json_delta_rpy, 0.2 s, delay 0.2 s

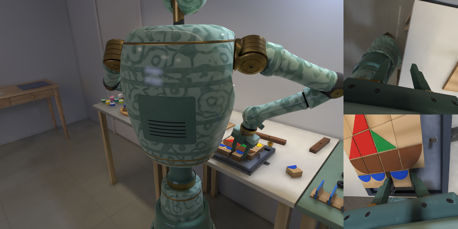R 180 -237 48, 14 22 -97, -50 -82 -26, 49. L 272 125 86, 1 1 -100, 81 -58 1, 49. Base. Camera -774 -186 628, 89 25 -38, 25 -97 -4

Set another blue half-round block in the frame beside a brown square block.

{"right": {"position": {"x": 0.8, "y": -0.3, "z": -0.6}}, "left": {"grip": 0.45}}
